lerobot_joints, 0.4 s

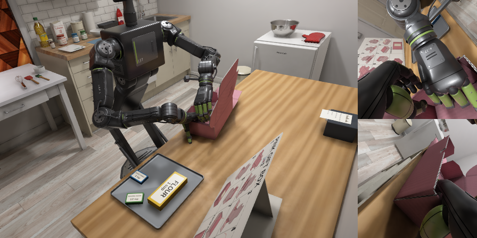R joints 34 34 -36 92 82 -69 -80, 488 -109 850, 33 19 -92, -20 97 13, 96, tips 10 -29 115, 28 127 113, 6 47 119, -12 46 115, -24 48 104. L joints 65 12 -68 85 58 -56 -17, 533 -102 943, 32 -6 -95, -20 97 -13, 21, tips 15 -29 124, 21 -65 125, 4 -64 125, -12 -66 122, -27 -68 109. Torso joints 434. Base. Camera 1023 -829 1519, -56 62 -55, 78 63 -7
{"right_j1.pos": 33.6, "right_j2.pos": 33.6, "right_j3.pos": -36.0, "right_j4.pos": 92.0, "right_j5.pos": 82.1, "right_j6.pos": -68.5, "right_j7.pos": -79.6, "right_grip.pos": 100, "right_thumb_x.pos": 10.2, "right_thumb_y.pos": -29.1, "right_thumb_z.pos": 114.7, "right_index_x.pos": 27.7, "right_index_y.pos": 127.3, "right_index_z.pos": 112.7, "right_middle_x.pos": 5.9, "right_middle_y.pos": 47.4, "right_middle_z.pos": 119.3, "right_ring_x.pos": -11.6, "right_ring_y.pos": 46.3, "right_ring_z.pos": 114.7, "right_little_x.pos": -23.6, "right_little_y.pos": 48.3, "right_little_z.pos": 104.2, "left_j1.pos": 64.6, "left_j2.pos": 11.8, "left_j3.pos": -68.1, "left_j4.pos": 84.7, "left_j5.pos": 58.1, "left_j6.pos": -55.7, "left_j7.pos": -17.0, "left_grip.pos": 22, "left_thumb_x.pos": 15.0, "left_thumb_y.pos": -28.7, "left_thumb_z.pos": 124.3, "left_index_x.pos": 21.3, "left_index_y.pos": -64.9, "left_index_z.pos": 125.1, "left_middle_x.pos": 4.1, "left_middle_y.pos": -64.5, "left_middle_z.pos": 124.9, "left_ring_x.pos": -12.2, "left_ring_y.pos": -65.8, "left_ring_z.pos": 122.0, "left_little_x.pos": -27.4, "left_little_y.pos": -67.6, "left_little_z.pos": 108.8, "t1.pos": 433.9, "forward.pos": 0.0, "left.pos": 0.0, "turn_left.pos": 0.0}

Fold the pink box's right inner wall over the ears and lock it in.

{"right_j1.pos": 31.9, "right_j2.pos": 33.1, "right_j3.pos": -35.5, "right_j4.pos": 89.6, "right_j5.pos": 83.5, "right_j6.pos": -67.4, "right_j7.pos": -83.4, "right_grip.pos": 100, "right_thumb_x.pos": 16.2, "right_thumb_y.pos": -31.3, "right_thumb_z.pos": 113.6, "right_index_x.pos": 28.7, "right_index_y.pos": 126.2, "right_index_z.pos": 113.8, "right_middle_x.pos": 5.6, "right_middle_y.pos": 44.6, "right_middle_z.pos": 117.9, "right_ring_x.pos": -11.5, "right_ring_y.pos": 45.2, "right_ring_z.pos": 114.7, "right_little_x.pos": -23.5, "right_little_y.pos": 48.2, "right_little_z.pos": 104.1, "left_j1.pos": 63.8, "left_j2.pos": 11.9, "left_j3.pos": -68.4, "left_j4.pos": 84.3, "left_j5.pos": 57.6, "left_j6.pos": -54.8, "left_j7.pos": -17.4, "left_grip.pos": 22, "left_thumb_x.pos": 15.0, "left_thumb_y.pos": -28.4, "left_thumb_z.pos": 124.2, "left_index_x.pos": 22.0, "left_index_y.pos": -65.2, "left_index_z.pos": 125.4, "left_middle_x.pos": 4.1, "left_middle_y.pos": -65.0, "left_middle_z.pos": 125.3, "left_ring_x.pos": -12.8, "left_ring_y.pos": -66.1, "left_ring_z.pos": 122.2, "left_little_x.pos": -27.4, "left_little_y.pos": -68.0, "left_little_z.pos": 108.8, "t1.pos": 433.3, "forward.pos": 0.0, "left.pos": 0.0, "turn_left.pos": 0.0}
